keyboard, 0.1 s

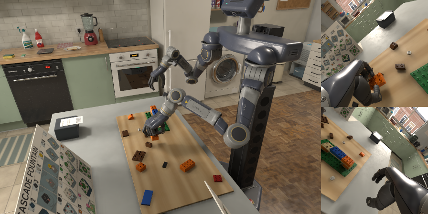R -34 566 1322, 2 100 1, -94 2 -33, 50, tips 15 14 124, 24 79 125, 6 79 125, -10 40 66, -22 39 59. L -50 632 878, 0 100 1, 96 0 27, 16, tips 18 -25 107, 18 -66 109, 6 -45 63, -10 -42 56, -22 -42 51. Base. Camera 699, -1 47 88, 100 3 0

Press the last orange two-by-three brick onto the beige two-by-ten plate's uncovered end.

L> d3 r2 w28 x15
